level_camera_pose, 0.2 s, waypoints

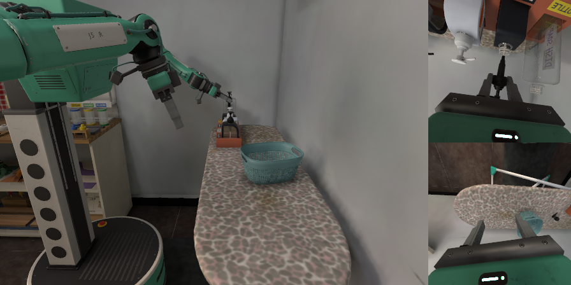R -96 166 616, 33 94 7, -21 0 98, 71. L 81 264 1383, 86 51 3, -4 0 100, 31. Base. Camera 1170, 0 35 94, 100 1 0
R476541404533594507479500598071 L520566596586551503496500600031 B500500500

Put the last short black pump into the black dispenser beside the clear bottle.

L521568596586550504496499600022
